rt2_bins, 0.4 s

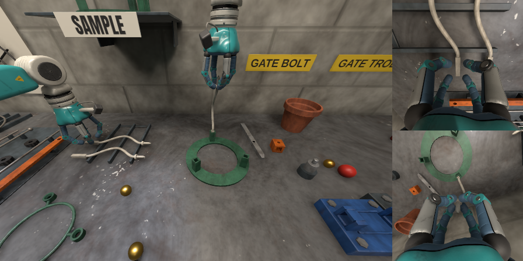R 536 -38 211, -2 -1 -100, 95 32 -2, 10, tips 0 -11 121, 12 0 122, 0 12 121, -11 0 122. L 485 387 39, -1 -5 -100, -68 -73 4, 33, tips 0 23 123, 23 0 123, 0 -23 123, -23 0 123. Base. Head 3 37. Camera 163 4 330, 80 4 -60, 5 -100 0

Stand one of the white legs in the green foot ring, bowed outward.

0 128 128 128 128 128 128 219 128 116 133 144 128 137 128 143 136 111 128 138 128 127 116 128 128 128 189 128 128 128 128 128 128 128 128 128 128 128 128 128 128 128 128 128
